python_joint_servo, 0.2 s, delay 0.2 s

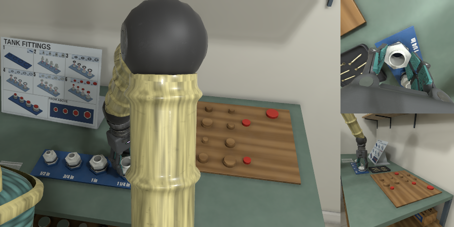R joints 153 -1 24 119 -16 -36 167, 596 -19 57, 0 1 -100, -75 67 1, 58. Torso joints 507. Base. Camera -39 -262 869, 73 11 -67, 14 -99 -1
arm.servo_j([2.671, -0.017, 0.424, 2.084, -0.282, -0.633, 2.917])
arm.gripper.move(0.058)
torso.move(0.507)
base.move(0.000, 0.000, 0.000)

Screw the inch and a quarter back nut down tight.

arm.servo_j([2.679, -0.039, 0.412, 2.081, -0.246, -0.635, 2.963])
arm.gripper.move(0.053)
